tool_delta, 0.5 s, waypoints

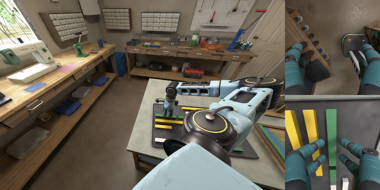R 175 552 424, 1 100 0, 12 0 99, 28, tips 19 -22 131, 19 22 131, -19 22 131, -19 -22 131. L -530 309 -154, 0 100 0, 68 0 73, 112, tips 19 66 131, 19 -66 131, -19 -66 131, -19 66 131. Base. Head -47 42. Camera 612, 0 67 74, 100 0 0

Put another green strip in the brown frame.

R501499533501500498500i500499500m500500500r500501500 L499500500 B500500500
